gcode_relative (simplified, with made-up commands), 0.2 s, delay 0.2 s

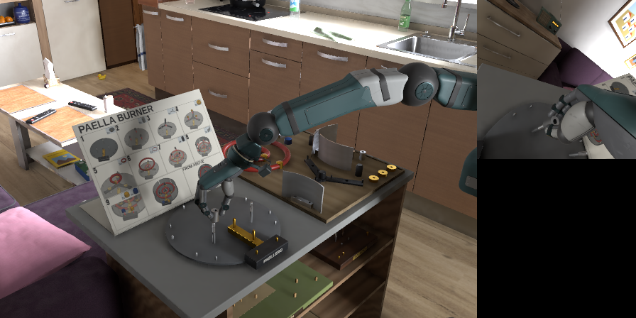R 497 659 107, 0 0 -100, 57 82 0, 12, tips 16 34 124, 24 60 125, 6 61 125. Base. Camera -254 1258 751, 66 -59 -46, -66 -75 1

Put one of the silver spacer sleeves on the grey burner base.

G91 G1 X0.0 Y0.3 Z-4.6 A0.0 B0.0 C0.0 S0.2
